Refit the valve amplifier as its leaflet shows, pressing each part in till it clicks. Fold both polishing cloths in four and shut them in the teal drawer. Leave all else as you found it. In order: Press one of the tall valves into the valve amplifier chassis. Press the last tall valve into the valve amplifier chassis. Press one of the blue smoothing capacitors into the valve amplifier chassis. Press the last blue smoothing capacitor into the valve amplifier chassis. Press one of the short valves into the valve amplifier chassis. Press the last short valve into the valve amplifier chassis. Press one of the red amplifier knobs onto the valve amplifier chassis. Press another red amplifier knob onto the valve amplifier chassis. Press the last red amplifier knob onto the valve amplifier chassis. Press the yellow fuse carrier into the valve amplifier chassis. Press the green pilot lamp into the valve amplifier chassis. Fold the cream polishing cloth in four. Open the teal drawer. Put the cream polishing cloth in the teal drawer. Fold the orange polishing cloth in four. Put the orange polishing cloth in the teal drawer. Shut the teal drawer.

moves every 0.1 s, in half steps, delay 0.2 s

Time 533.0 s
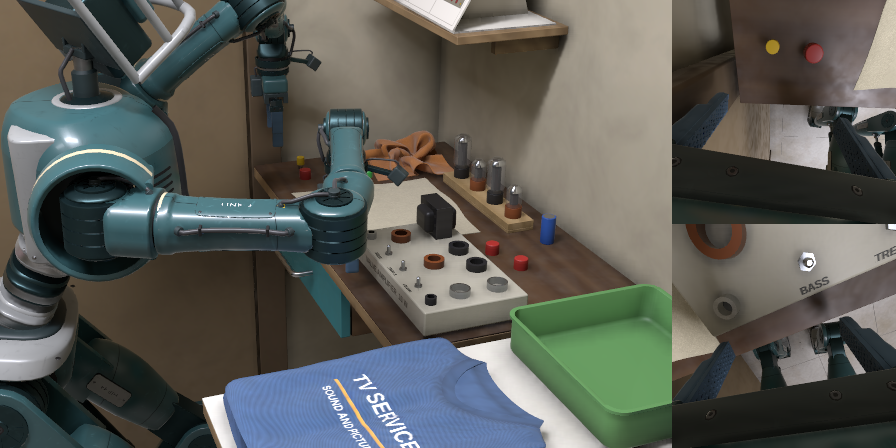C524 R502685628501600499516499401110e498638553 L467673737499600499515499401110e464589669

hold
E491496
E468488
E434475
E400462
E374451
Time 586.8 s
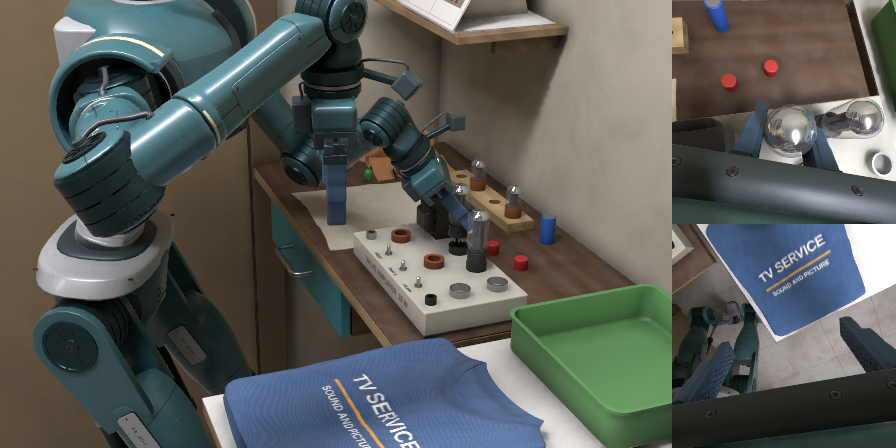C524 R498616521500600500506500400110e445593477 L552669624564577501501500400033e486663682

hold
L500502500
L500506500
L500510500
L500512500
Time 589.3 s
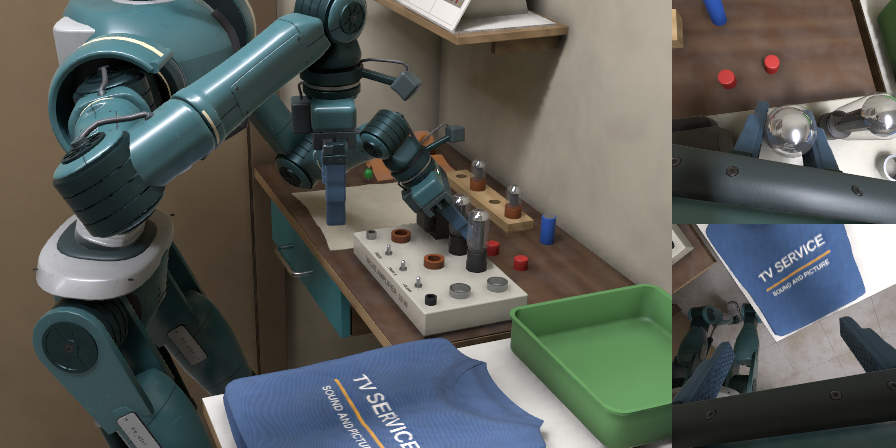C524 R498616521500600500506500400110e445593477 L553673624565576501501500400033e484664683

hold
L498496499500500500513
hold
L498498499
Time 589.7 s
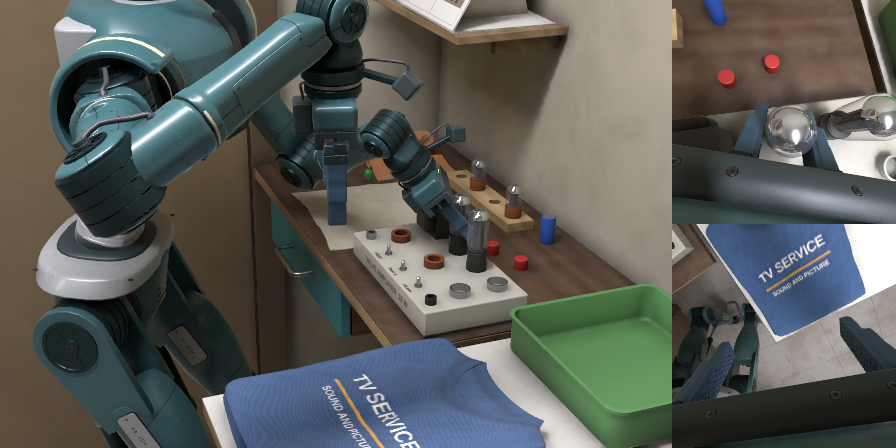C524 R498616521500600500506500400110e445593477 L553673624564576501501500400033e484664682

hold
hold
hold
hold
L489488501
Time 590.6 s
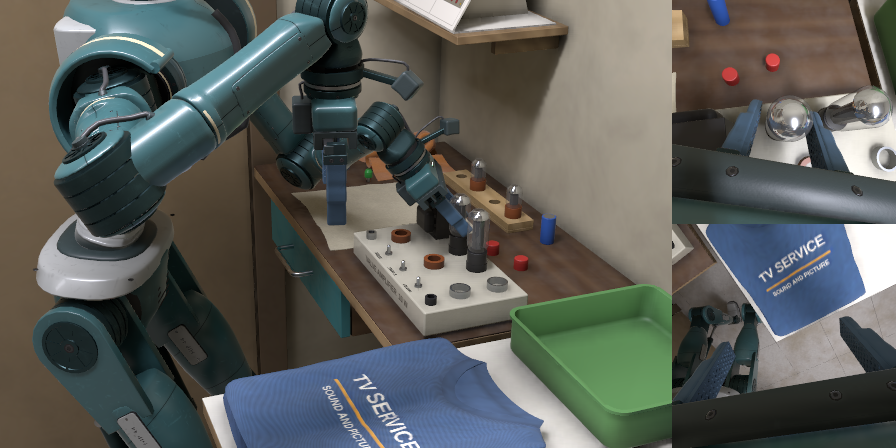C524 R498616521500600500506500400110e445593477 L550669624564576501501500400046e484664682

L500432513501486496500
L515440513499484496500
L519450508499488496500e485520420
L519462512501488498500e454540383
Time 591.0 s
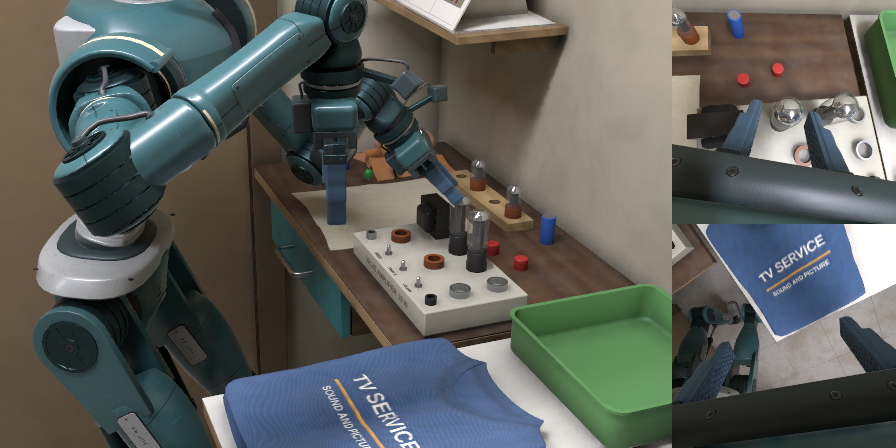C524 R498616521500600500506500400110e445593477 L546657626565576504506500400046e489661679

L522476524500486500500e459528402
L541490538503486499500e490504459
L556502549503486499500
L563508553501486498500
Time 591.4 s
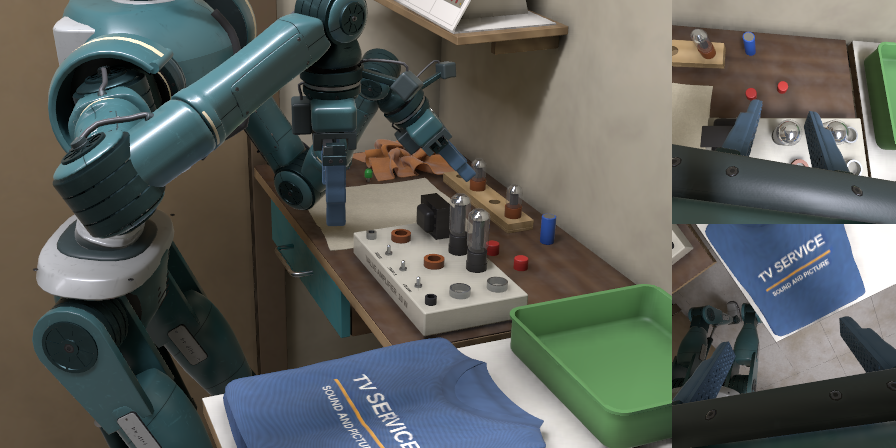C524 R498616521500600500506500400110e445593477 L551648630566575510516499401046e484665661

L561512552500486500500
L562512551500486500500
L562512551501486498500
L562514551501486498500
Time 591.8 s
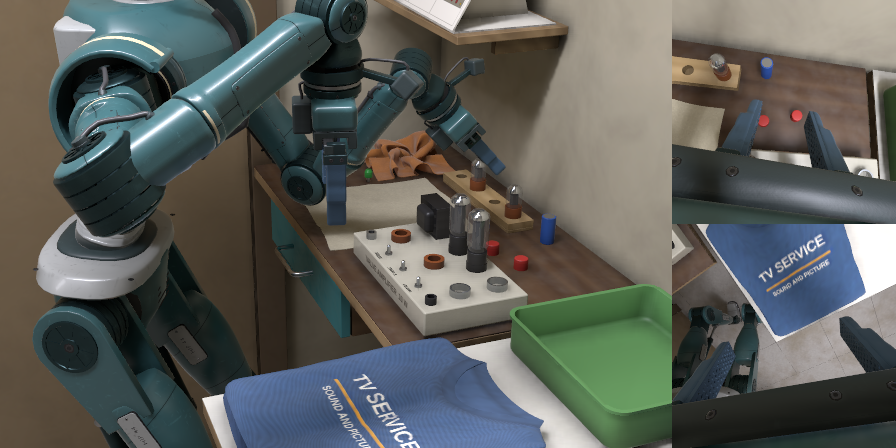C524 R498616521500600500506500400110e445593477 L562650639564575517525500403046e487663663

L561520546500488500500
L560530537
L560540529
L559546525
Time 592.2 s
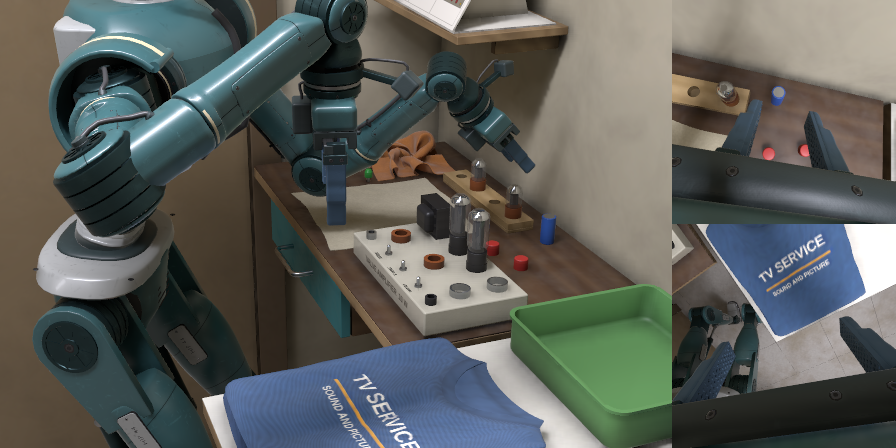C524 R498616521500600500506500400110e445593477 L576653650562575523535500406046e491660665

L554552521
L540560514
L524562510
L510554503
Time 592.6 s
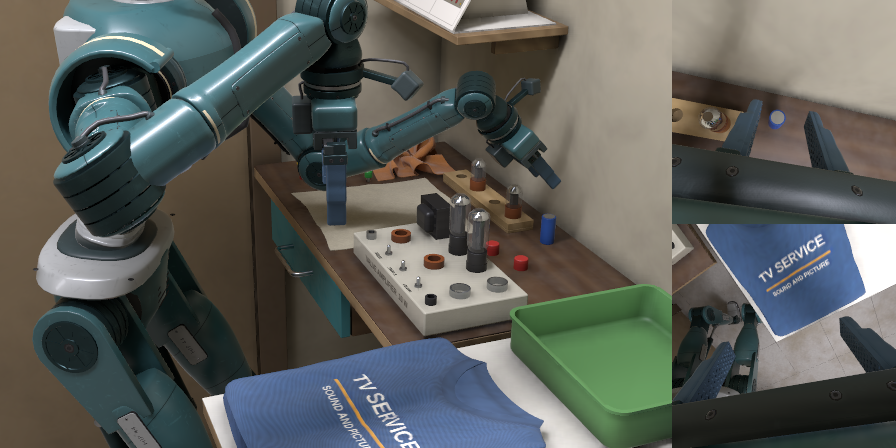C524 R498616521500600500506500400110e445593477 L589664655562575524535500406046e494659667

L502536501
L499518497
hold
hold
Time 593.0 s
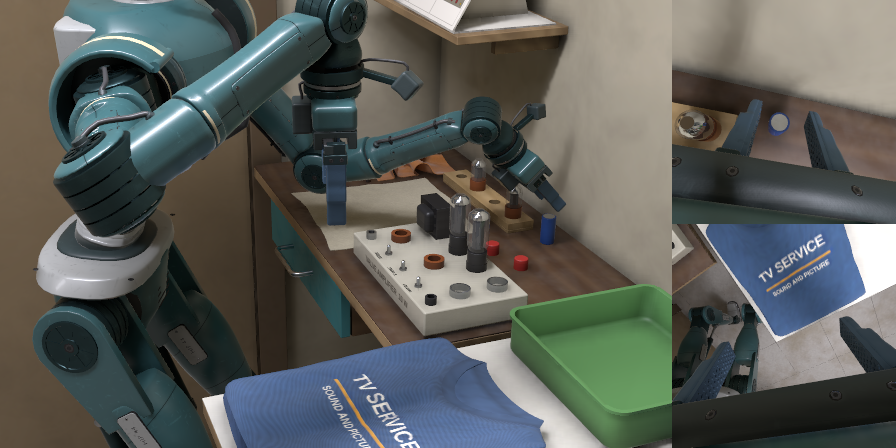C524 R498616521500600500506500400110e445593477 L591674656562575523535500406046e492660668

hold
L500508500
L500516500
L501528503
L504534501500500500497
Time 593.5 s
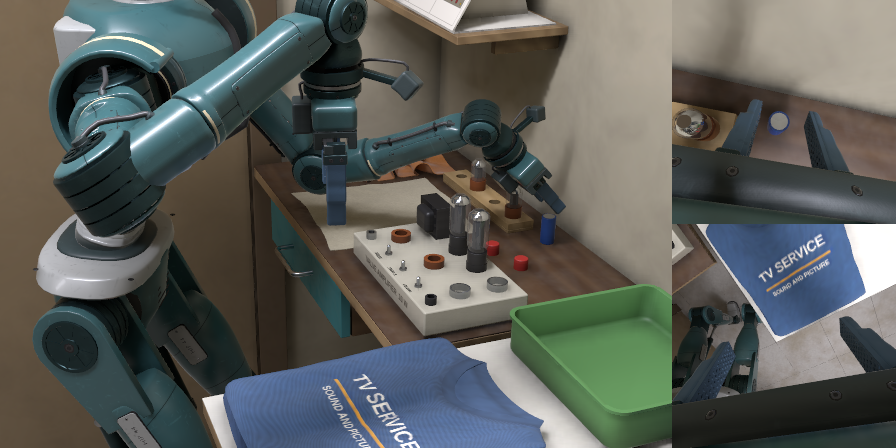C524 R498616521500600500506500400110e445593477 L591675656563574523535500406046e491661668

L503538503
L502536501
L499532502
L500522500
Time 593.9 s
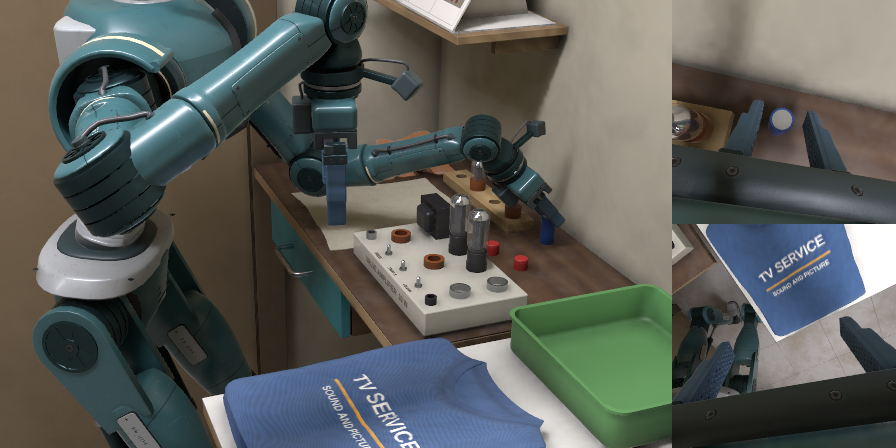C524 R498616521500600500506500400110e445593477 L592682656562575523535500406043e490662668

L502510501
hold
L500500500
hold
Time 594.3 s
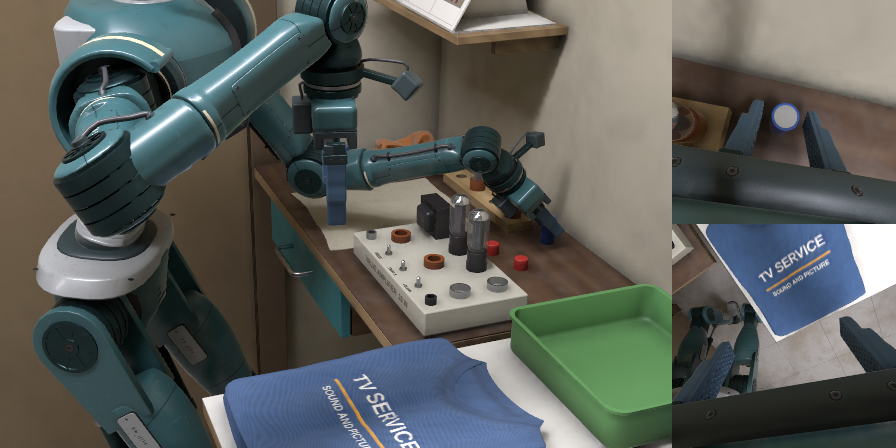C524 R498616521500600500506500400110e445593477 L592686657562574523535500406043e489662668

L500500500500500500460
L500500500500500500460
L500500500500500500463
hold
hold
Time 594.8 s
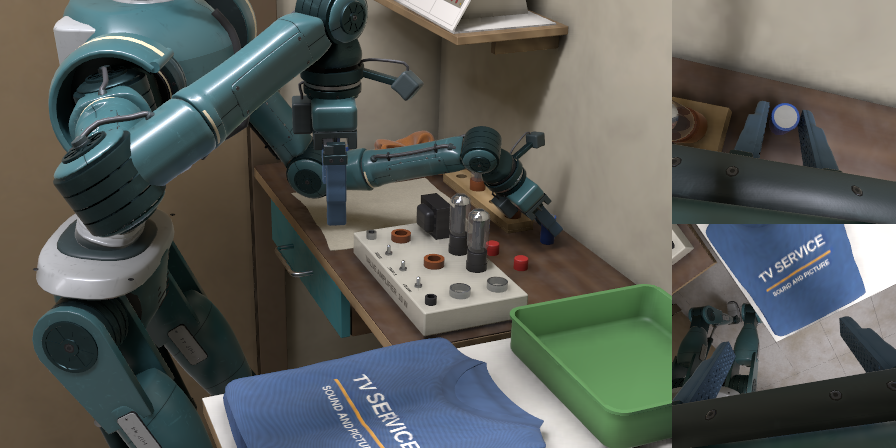C524 R498616521500600500506500400110e445593477 L592686657563574523535500406028e489662668

hold
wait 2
L500484500
L500466500e508494507
L500444500e515490507
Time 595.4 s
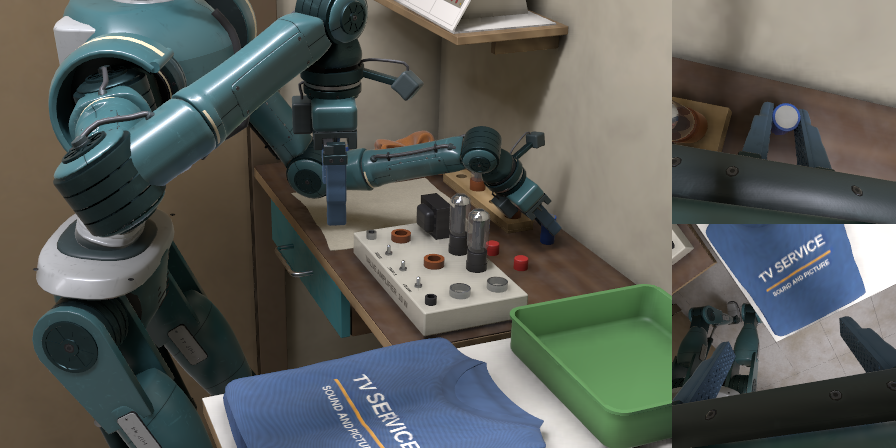C524 R498616521500600500506500400110e445593477 L592686657563574523535500406023e489662668

L499432497e518486501
L496426492
L493426487
L489430482
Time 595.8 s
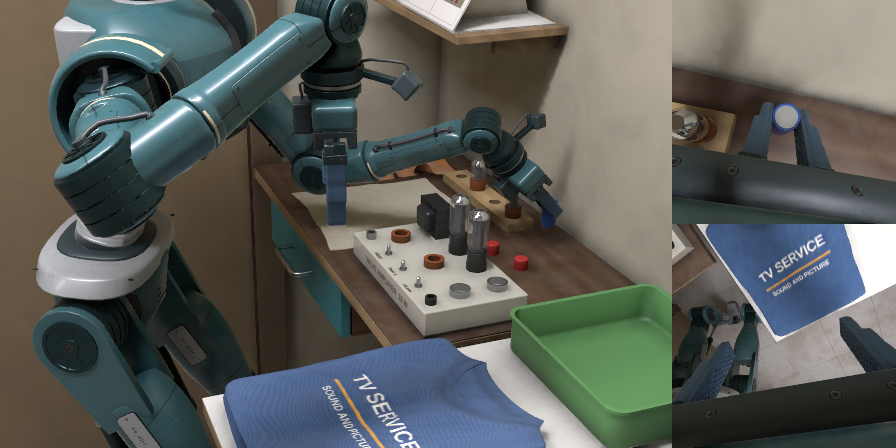C524 R498616521500600500506500400110e445593477 L592676656563574523535500406023e491661669

L486430479
L486436471
L488446463
L491462449
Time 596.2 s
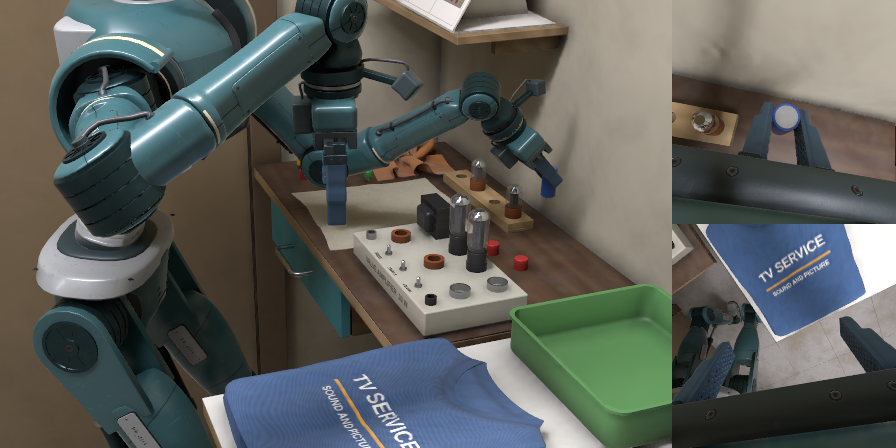C524 R498616521500600500506500400110e445593477 L589661653563574523535500406023e495657666

L494480439
L497492430
L498496426501500498500
L498496424
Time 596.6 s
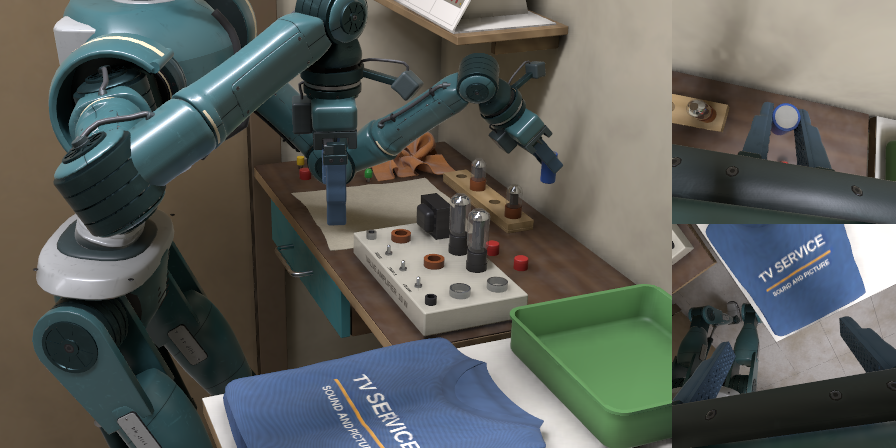C524 R498616521500600500506500400110e445593477 L587652643562575523535500406023e498654660

L498498424
L498498424
L498498426
L491500428
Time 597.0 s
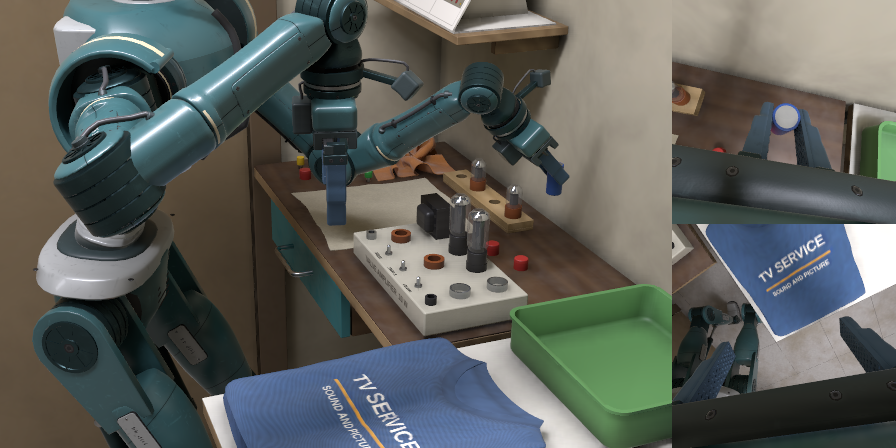C524 R498616521500600500506500400110e445593477 L587652627563574524535500406023e499650650

L481502433e498488466
L466506439
L454508444
L448510446e484508485
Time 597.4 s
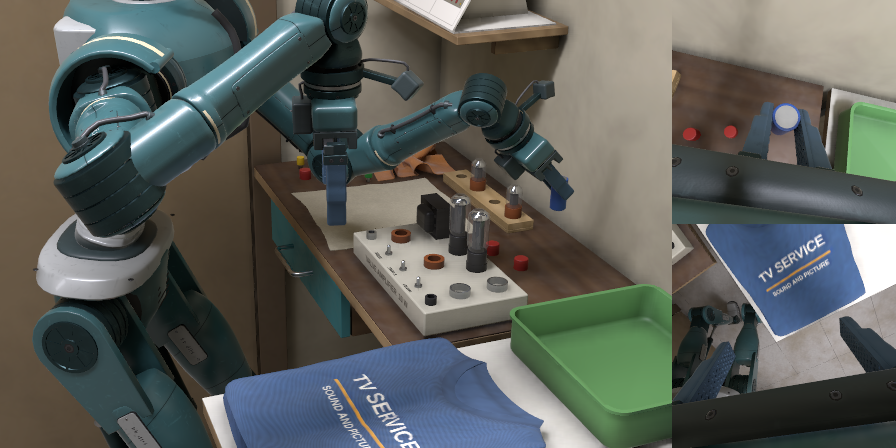C524 R498616521500600500506500400110e445593477 L585651612563574524535500406023e499647641

L446514450e488508492
L447520454e482512490
L448528459
L451538468
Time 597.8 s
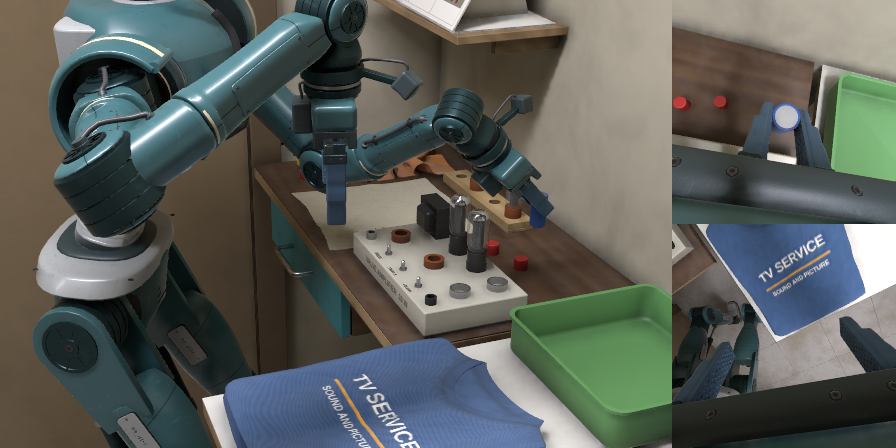C524 R498616521500600500506500400110e445593477 L576653602563574523535500406023e496648638

L455548476
L465544485
L476534490
L489518496
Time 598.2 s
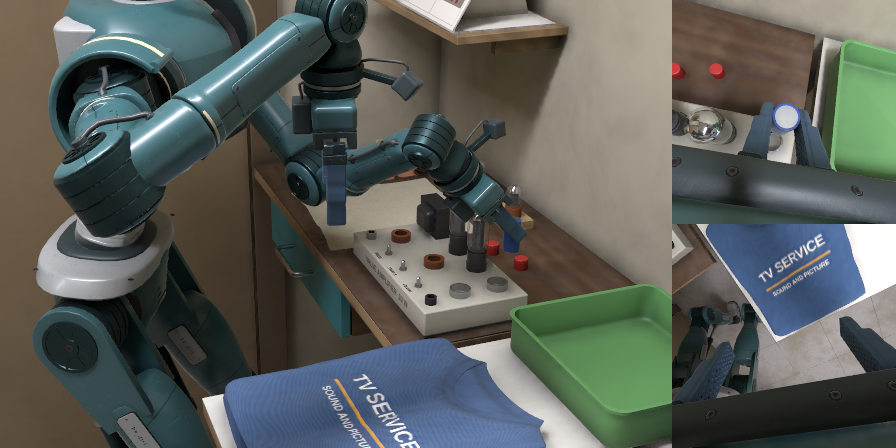C524 R498616521500600500506500400110e445593477 L564661594563574524535500406023e490653635

L496508499
hold
hold
L500504500
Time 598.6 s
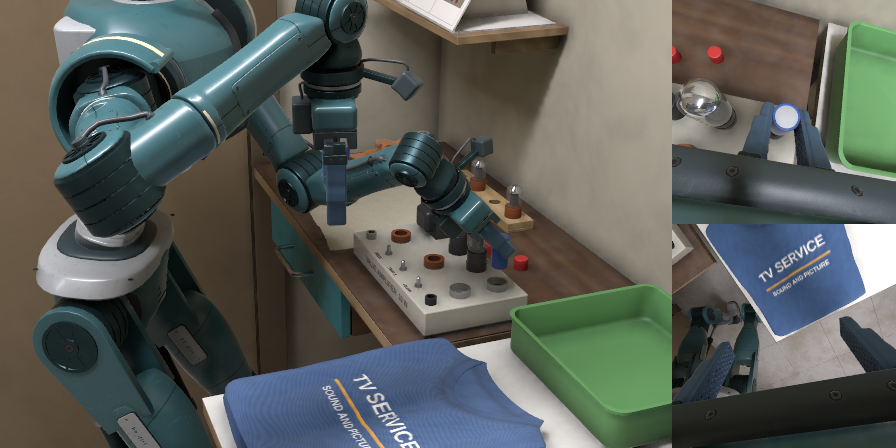C524 R498616521500600500506500400110e445593477 L561666592563574523535500406023e487656636

L497510501
L497518501
L497522501
L499520502
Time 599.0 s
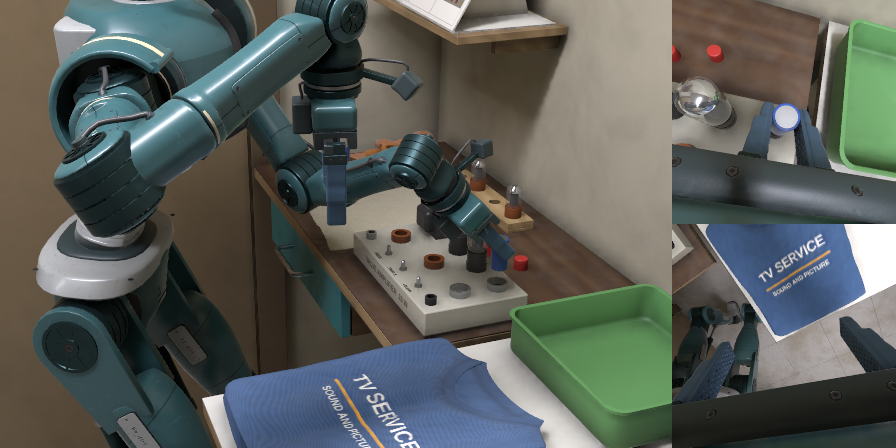C524 R498616521500600500506500400110e445593477 L560667592563574523535500406023e486656636

L499514502
hold
hold
hold
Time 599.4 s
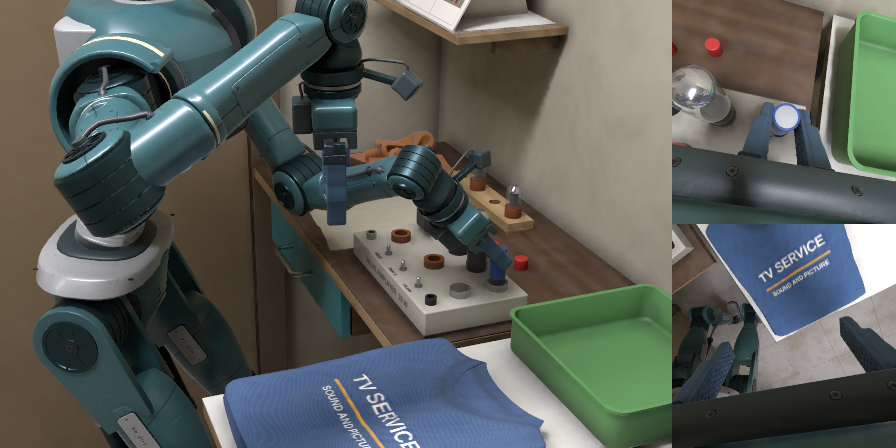C524 R498616521500600500506500400110e445593477 L560671593563574523535500406023e485657637

L500504500
L500506500
L500510500
L500512500
L499512502
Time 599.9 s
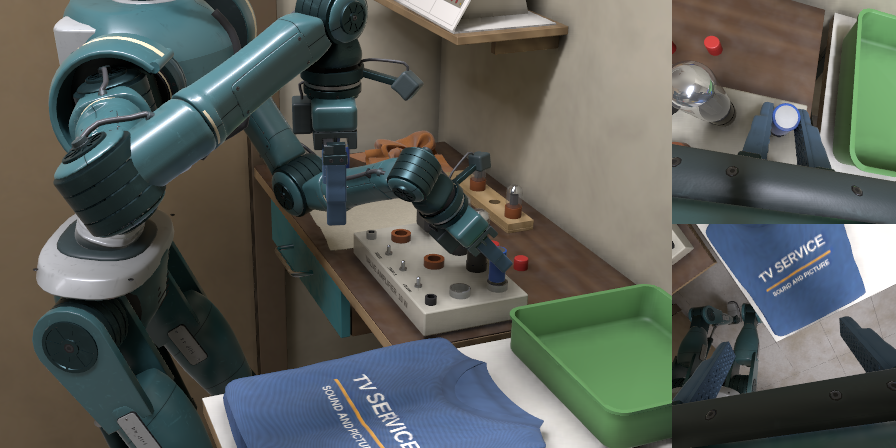C524 R498616521500600500506500400110e445593477 L560672593563574523535500406023e485658637

L498510499
L498508499
hold
hold
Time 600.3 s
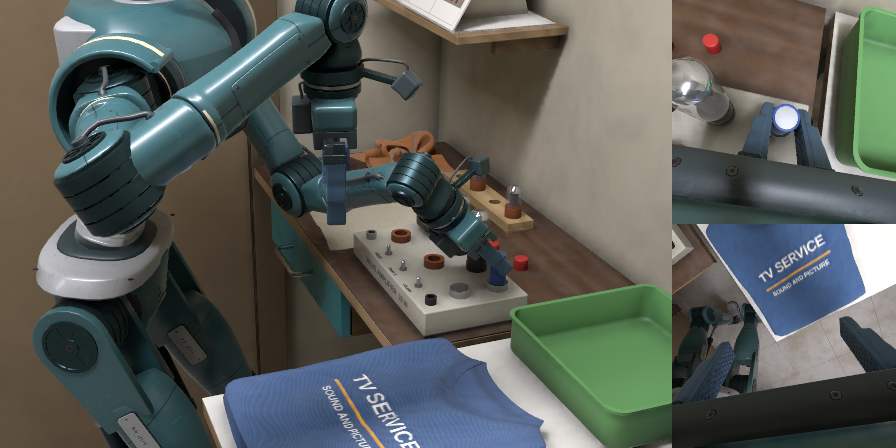C524 R498616521500600500506500400110e445593477 L560673593563574524535500406023e484658637

L498508499
L498510499
L498514499
L498516499
L498520499
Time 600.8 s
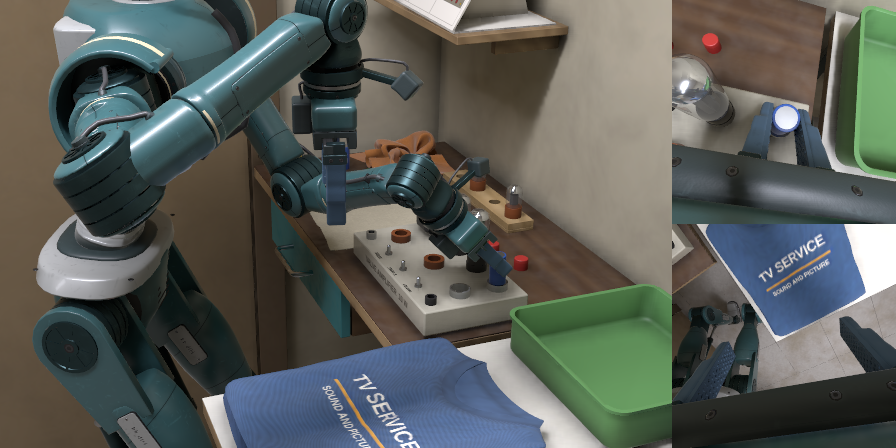C524 R498616521500600500506500400110e445593477 L560673593564574524535500406023e484658637

L498522499
L498524499
L498526499
hold
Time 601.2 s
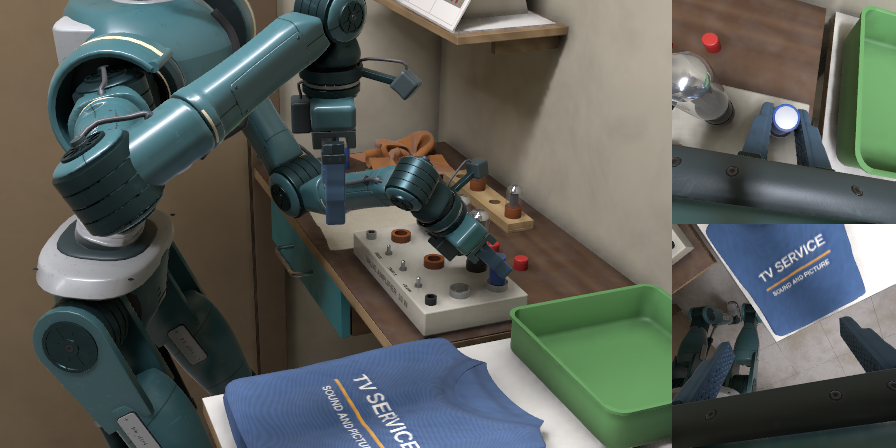C524 R498616521501600500506500400110e445593477 L560674593564573524535500406023e484659638

hold
L498514499
L498508499
L498502499
L498496499
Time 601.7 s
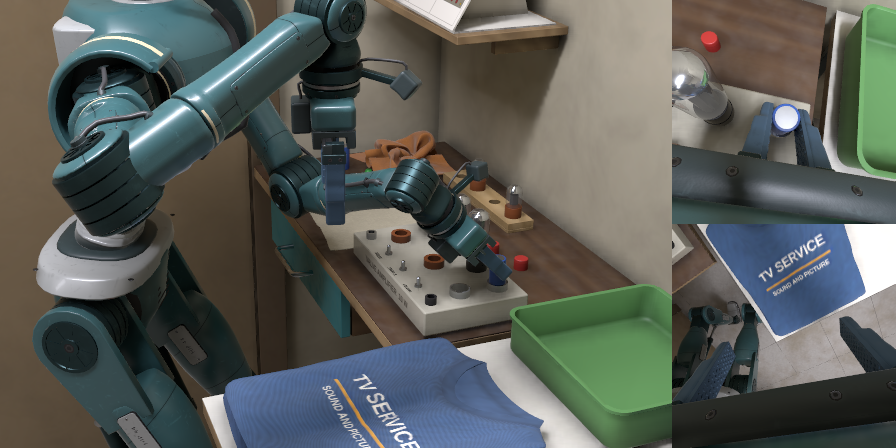C524 R498616521500600500506500400110e445593477 L560675593564573524535500406023e484659638

L498494499
hold
hold
L498496499500500500515
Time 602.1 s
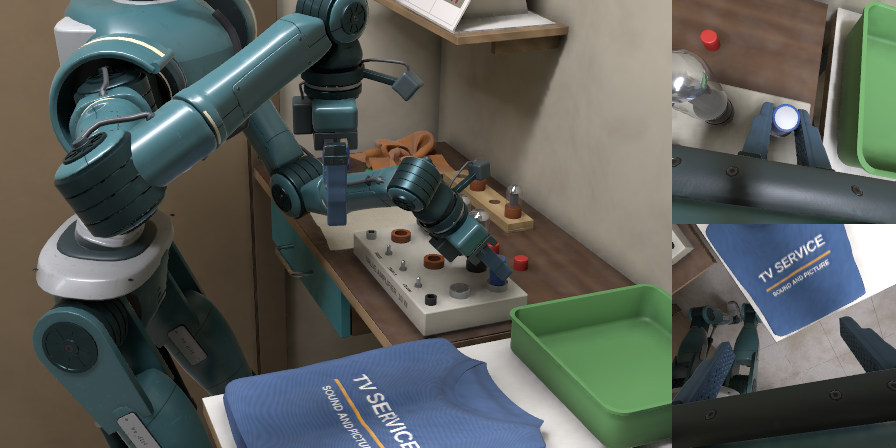C524 R498616521500600500506500400110e445593477 L560675593563574523535500406023e484659638

L498498499
hold
hold
hold
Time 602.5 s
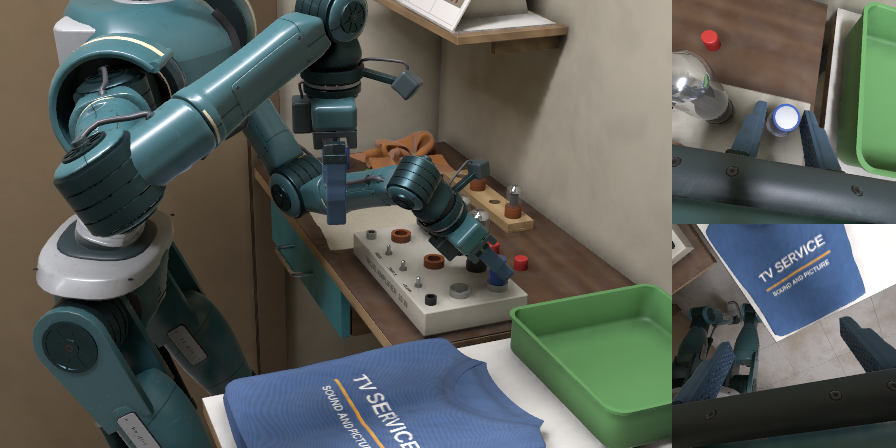C524 R498616521500600500506500400110e445593477 L560674593563574523535500406038e484659638

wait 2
L487486494
L474468490
L458454493500504500500
L449450501501508498500e493510510
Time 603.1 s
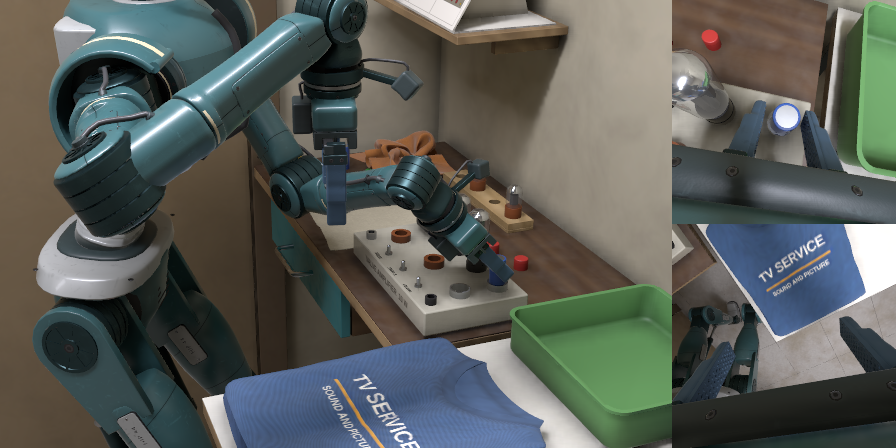C524 R498616521500600500506500400110e445593477 L559674593563574523535500406038e483659637

L448458519501518496500
L451470537501528496500
L456484555503526499500
L462490570503518499503
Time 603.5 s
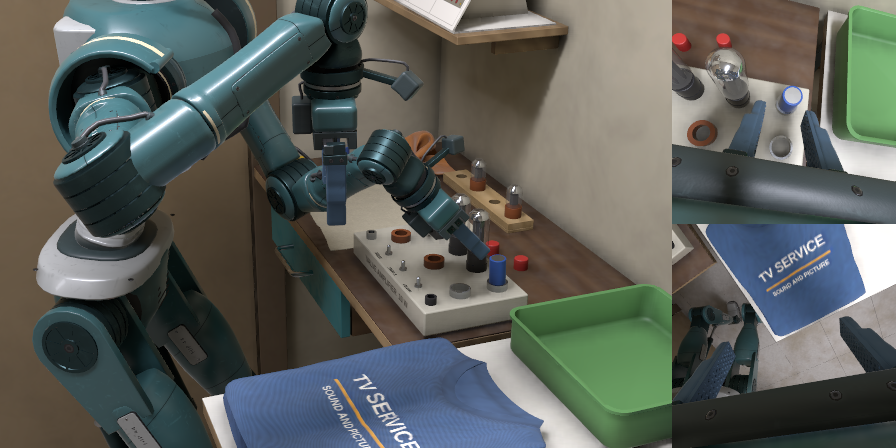C524 R498616521500600500506500400110e445593477 L550664593566573519528499404038e481661640

L468494584
L473494594500502500504
L475496595
L477498595e476514576
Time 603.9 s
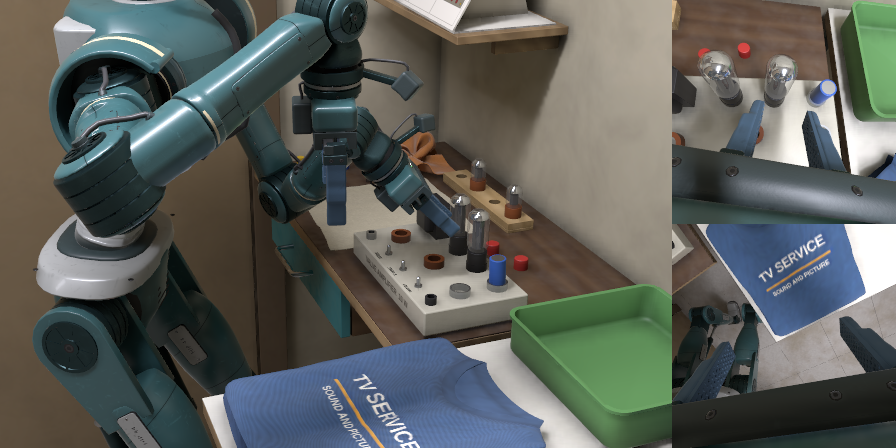C524 R498616521500600500506500400110e445593477 L541661607569572510515500401041e477668654

L474498597e474512578
L474496597502498501503e469508578
L477498593e464506575
L483500595
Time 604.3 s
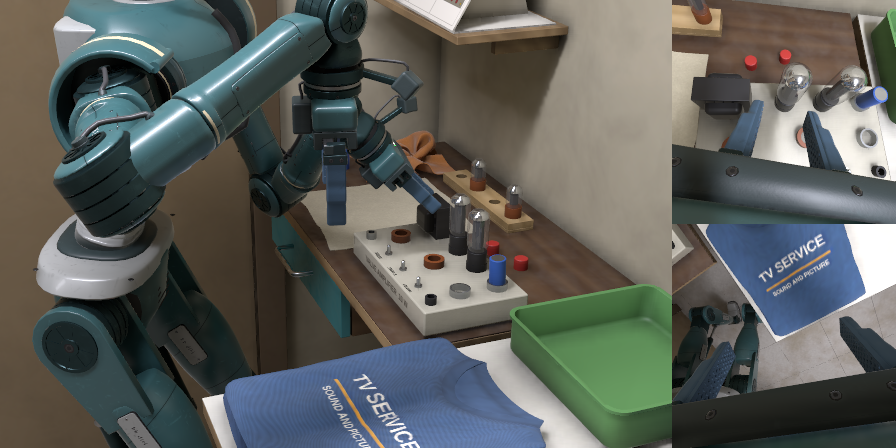C524 R498616521500600500506500400110e445593477 L536660627569572510514500401043e471672670

L494508594499496502500
L504514595499492502500
L512518596499490502500
L516520597499488502500
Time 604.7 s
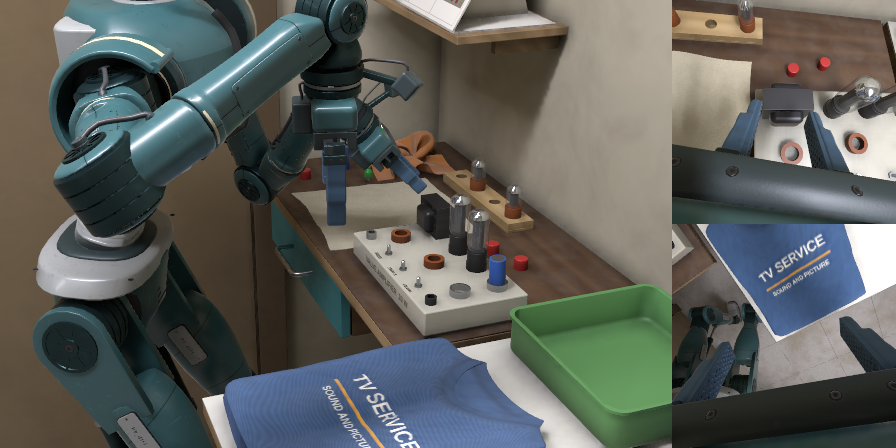C524 R498616521500600500506500400110e445593477 L533660647568572511516500401046e463672686

L519520596499488504500
L517520595499488504500
L508520597501488503500
L501516590501488503500e459482544
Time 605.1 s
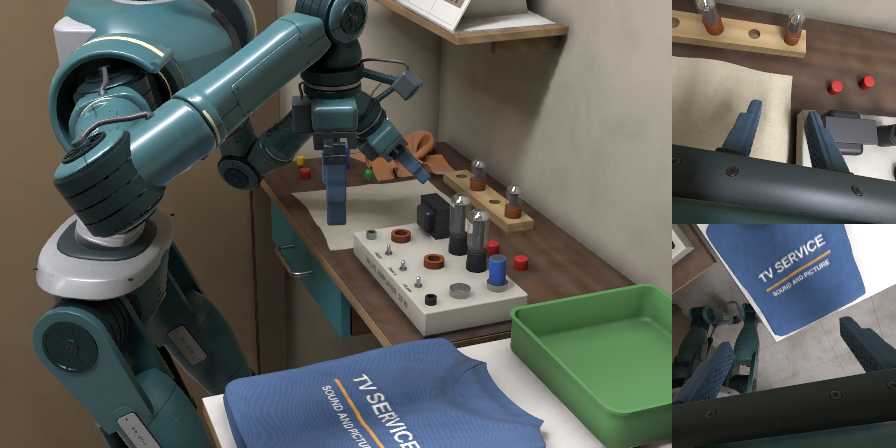C524 R498616521500600500506500400110e445593477 L536664668566574515523499403046e454670698

L499510558e474486530
hold
hold
hold
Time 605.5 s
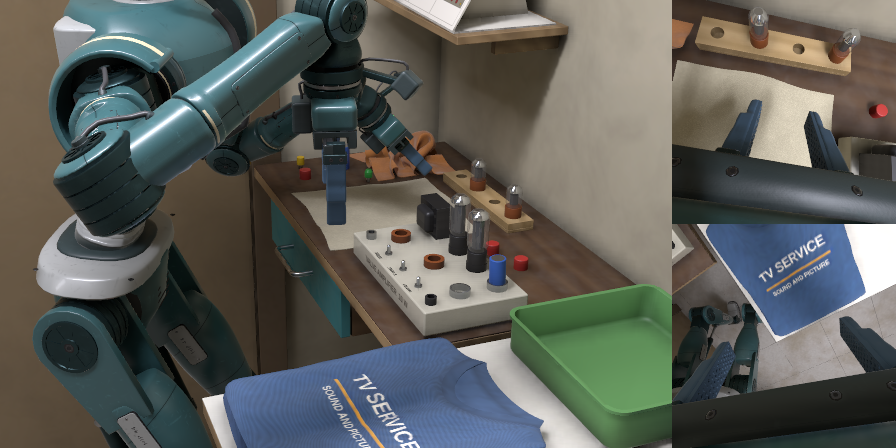C524 R498616521500600500506500400110e445593477 L537667685563575520530500405046e447667706

hold
hold
L484504537500492500500
L470508577497484501500
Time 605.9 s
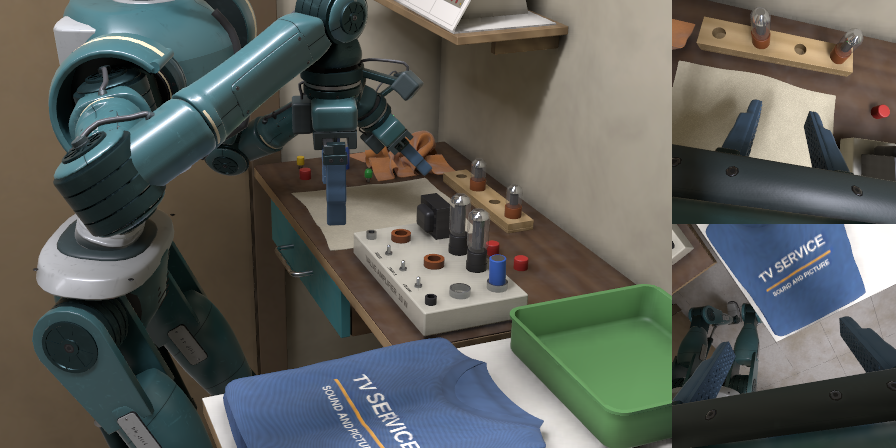C524 R498616521500600500506500400110e445593477 L537668685563575520530500405046e447667706

L461510593497482501500
L461510593499482502500
L459512592499482502500
L456512593499480502500
